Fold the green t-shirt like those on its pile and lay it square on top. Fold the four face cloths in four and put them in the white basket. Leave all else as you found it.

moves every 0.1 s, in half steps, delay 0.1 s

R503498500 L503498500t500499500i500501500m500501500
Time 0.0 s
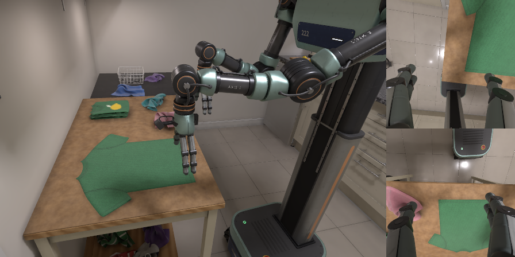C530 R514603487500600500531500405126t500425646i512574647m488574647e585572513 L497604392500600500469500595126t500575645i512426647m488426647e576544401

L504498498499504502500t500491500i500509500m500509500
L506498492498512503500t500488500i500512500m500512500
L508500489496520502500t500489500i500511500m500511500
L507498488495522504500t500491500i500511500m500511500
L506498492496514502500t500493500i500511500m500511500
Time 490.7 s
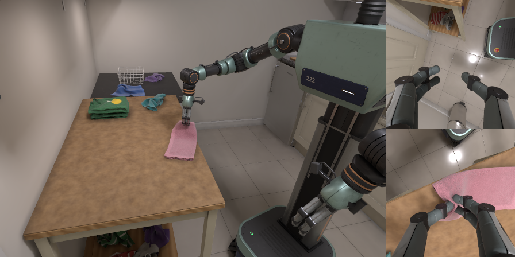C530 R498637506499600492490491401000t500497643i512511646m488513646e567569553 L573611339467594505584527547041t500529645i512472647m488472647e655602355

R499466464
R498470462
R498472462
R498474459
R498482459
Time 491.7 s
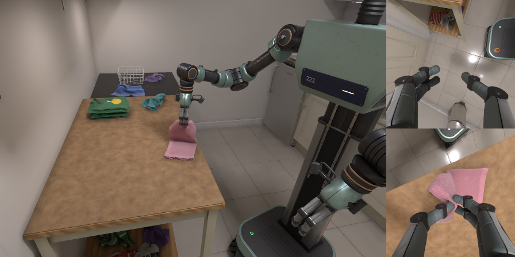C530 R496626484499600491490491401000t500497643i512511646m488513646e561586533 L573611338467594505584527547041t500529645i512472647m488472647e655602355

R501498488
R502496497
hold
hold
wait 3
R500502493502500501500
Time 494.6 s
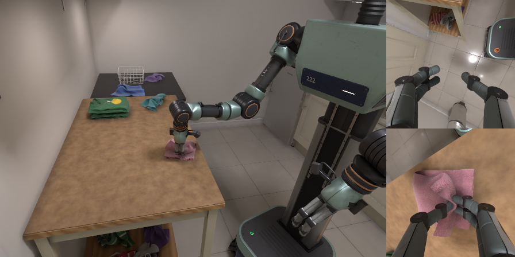C530 R494648461503595530490530405000t500497643i512511645m488512646e563598479 L573611338467594505584527547041t500529645i512472647m488472647e655602355

R500498490490500500500t500487501i500506500m500505500
R499496487487502501500t500482502i500510501m500509501
R499496487484502501500t500481503i500512502m500511501
R499496487483500503500m500507501
R500496490483500503500t500495501i500503501
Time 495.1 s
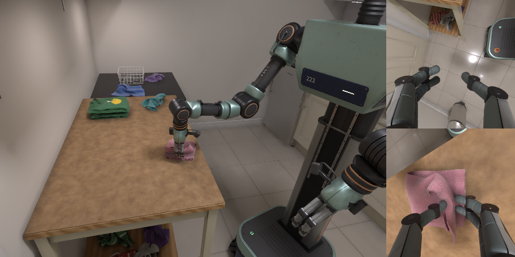C530 R493648457503598521489521403019t500482645i512518646m488519646e562598481 L573611338467594505584527547041t500529645i512472647m488472647e655602355

R501494491483500503500t500500501m500500501
R500494493482500501500t500502500m500499500
R500494493482500501500m500499500
R500494493483500503500
R500494490483500503500
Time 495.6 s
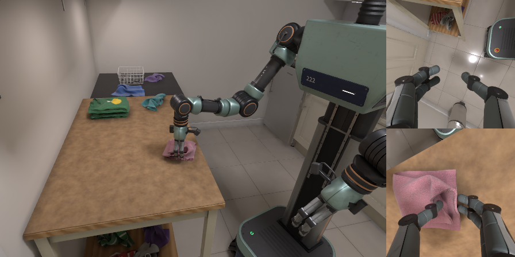C530 R493647454501600505489505401026t500477646i512521647m488521647e563600487 L573611338467594505584527547041t500529645i512472647m488472647e655602355

R501496488483500503500
R499496487482500501500
R499496487484500501500
R501496486487500501500
R499496484489500502500
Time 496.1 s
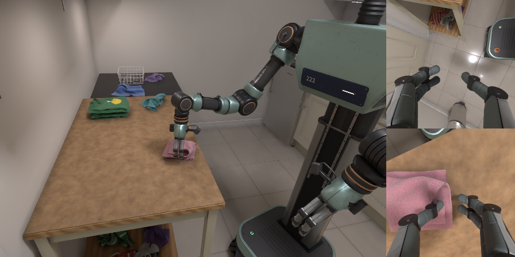C530 R493646450499599489489489401026t500478646i512521647m488521647e564600492 L573611338467594505584527547041t500529645i512472647m488472647e655602355

R501498486
R501498488497500500500
R501498491497500500500
hold
hold
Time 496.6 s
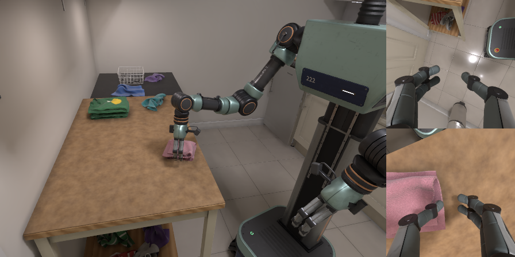C530 R492646447498599483489483402026t500478646i512521647m488521647e564600491 L573611338467594505584527547041t500529645i512472647m488472647e655602355

hold
R501486506t500492500i500507500m500507500
R502474514497500500500
R502468528494500501500m500507500
R503470544
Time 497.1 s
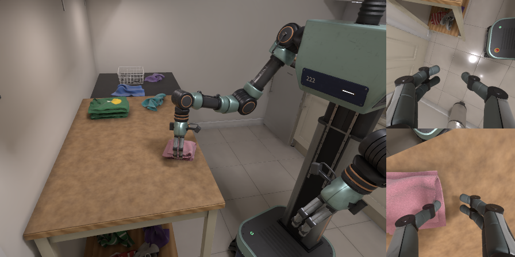C530 R492643448498598482489482402037t500472646i512526647m488526647e563600493 L573611338467594505584527547041t500529645i512472647m488472647e655602355

R504476555497500500500
R506486559497500500500
R506492559496500499500
R506496559497500500500
R505498561497500500500
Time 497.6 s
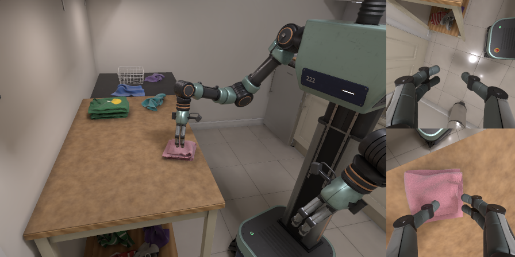C530 R493639463498598479489479403041t500470646i512528647m488529647e563598510 L573611338467594505584527547041t500529645i512472647m488472647e655602355

R505500558496500499500
R505510558496500502500
R507522552496500502500
R506522539
R503518527
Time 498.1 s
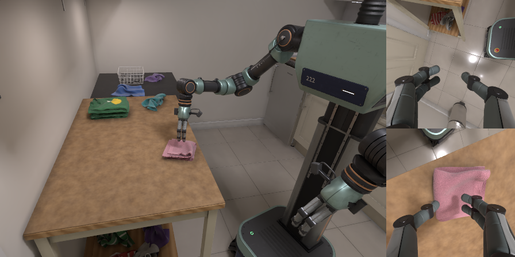C530 R494642478497597475490475404041t500470646i512528647m488529647e566591529 L573611339467594505584527547041t500529645i512472647m488472647e655602355

R502510514
hold
R503498500500500500500
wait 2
R503502500
R503508500
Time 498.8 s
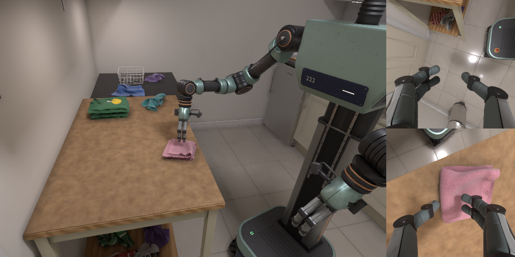C530 R494644481497597475490475404041t500470646i512528647m488529647e567590532 L573611338467594505584527547041t500529645i512472647m488472647e655602355

R503514500
R503516500
R503518500
R503516500
R503514500
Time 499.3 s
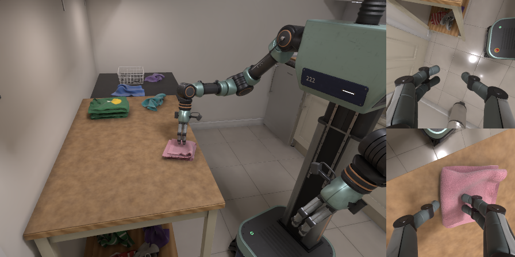C530 R495648481497597475490475404041t500470646i512528647m488529647e568592530 L573611338467594505584527547041t500529645i512472647m488472647e655602355

R503510500
hold
hold
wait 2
R501502498i500501499
hold
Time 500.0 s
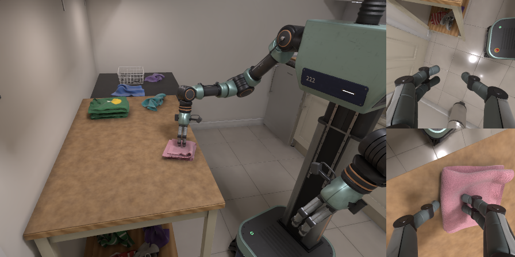C530 R495651480497597475490475404041t500470646i512528647m488529647e568593529 L573611338467594505584527547041t500529645i512472647m488472647e655602355

hold
Rt500501500
R501504498i500501500
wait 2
R501502498496498499500t500505500i500497501m500495500
R503504500493498500500
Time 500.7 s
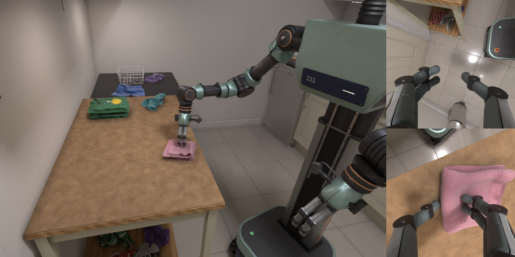C530 R495651480497597475490475404041t500470645i512528646m488528647e568593529 L573611338467594505584527547041t500529645i512472647m488472647e655602355

R503504500490500500500i500496501m500495500
R503504500490500500500t500505500i500495500m500494500
R503504500490500500500t500505500i500494500m500494500
R501504498489500502500i500494499
R501504498489500502500t500504500i500494499m500494499
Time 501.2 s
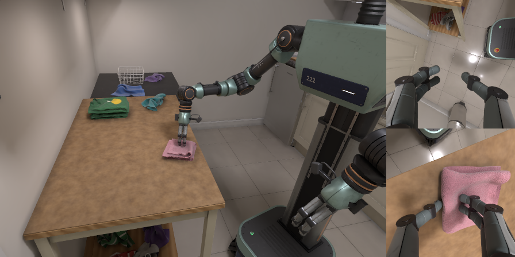C530 R495651481497595468490468406030t500476645i512523647m488522647e569591532 L573611338467594505584527547041t500529645i512472647m488472647e654602355

R503504500490500500500t500504500i500494499m500494499
R502504501490500500500t500504500i500495500m500494499
R502504501490500500500t500504500i500495500m500495500
R501504498492500501500t500504501i500495500m500495500
Ri500495500m500495500
